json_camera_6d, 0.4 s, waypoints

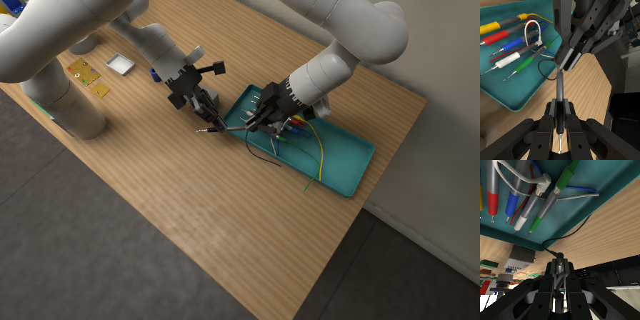R 37 -91 641, -60 35 72, 6 91 -40, 10. L -53 -93 652, 59 70 40, 4 47 -88, 11. Camera 654, -2 -40 -92
{"right": {"position": [0.037, -0.091, 0.641], "rotation": [0.797, 0.197, 0.571, 0.061, 0.914, -0.401], "gripper": 0.010}, "left": {"position": [-0.053, -0.093, 0.652], "rotation": [0.809, -0.532, -0.250, 0.039, 0.474, -0.880], "gripper": 0.011}}

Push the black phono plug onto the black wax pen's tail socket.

{"right": {"position": [0.026, -0.089, 0.641], "rotation": [0.785, 0.210, 0.582, 0.054, 0.914, -0.403], "gripper": 0.000}, "left": {"position": [-0.040, -0.101, 0.651], "rotation": [0.797, -0.549, -0.254, 0.044, 0.471, -0.881], "gripper": 0.000}}
